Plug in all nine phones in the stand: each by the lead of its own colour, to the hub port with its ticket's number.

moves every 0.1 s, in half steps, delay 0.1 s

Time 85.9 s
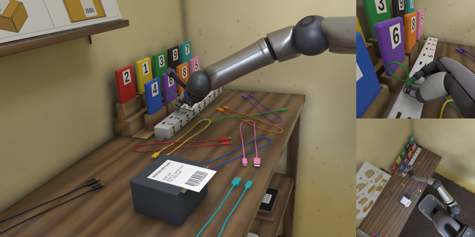C522 R493591499439569538552499585003t514529604i513551605m505538553r492536547e575534443

R498512498502500498500
hold
hold
hold
R498512498500498498500
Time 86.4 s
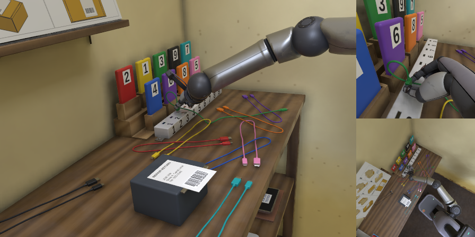C522 R493591499439569539552497585002t514529604i514551605m505538553r492536547e574534442

hold
R498514498
R498516498502498498500t500527487i505471485
R498518496506498498500
R498518494512498499500
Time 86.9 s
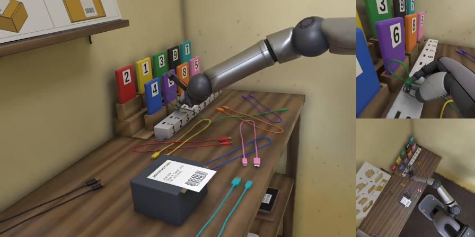C522 R494592499439568540551496586002t515529604i514551606m505538553r492536547e574534442

R498516496510498503500
R498516498504498504500
R498514502490500503500t502527487
R498512504478500501500
R496512504478500493500
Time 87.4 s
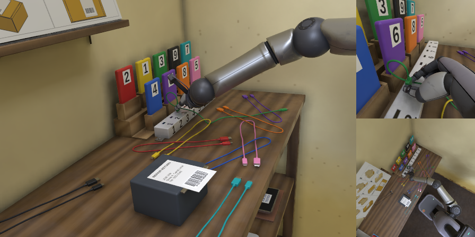C522 R494592499437566541550495586002t515529604i514551606m505538553r492536547e574535443

R496510502487498489500
R496512498500500492500
R496512496508500496500
R498512496510500499500
R498512496
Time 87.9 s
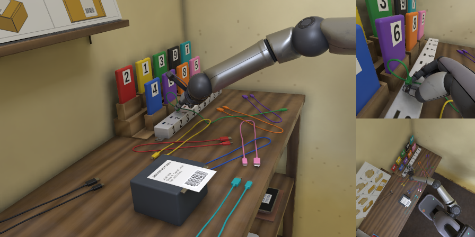C522 R494592499439569539550496586002t516529604i514551606m505538553r492536547e574534442

hold
R496512498500500500500
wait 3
R496512498500500498500
hold
R496514496502500498500
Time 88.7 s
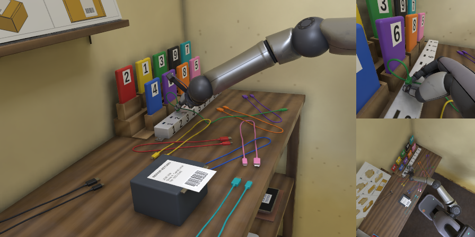C522 R494592499439568540550494586002t516529604i514551606m505538553r492536547e574535442

R496516496504500496500
R498518496508500496500
R498518496512498497500
R498518496510498503500
R498516496504498504500
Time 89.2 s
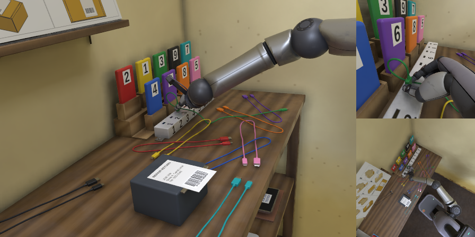C522 R494593499440567544550490586002t517530604i514551606m505538553r492536547e573535441

R498514500490500503500
R498512502478500499500
R496510502478500495500
R494510500487500489500
R494512498500500492500
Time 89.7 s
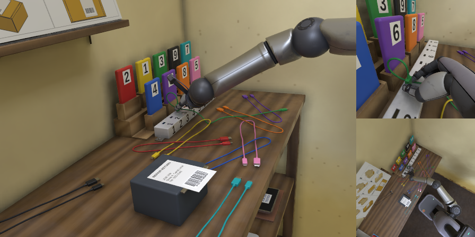C522 R494593499438568540550495586002t517530604i514551606m505538553r492536547e574535442

R496514496508500496500e494514494
R496514496510500501500e498514496
Re498516498
hold
hold
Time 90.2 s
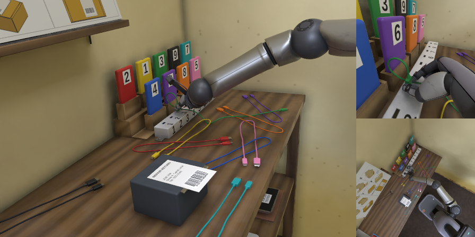C522 R494593499440568542550491586002t517530604i514552606m505538553r492536547e573536442

hold
hold
R496514498500498498500
hold
R498516496502498496500
R498516496504498496500
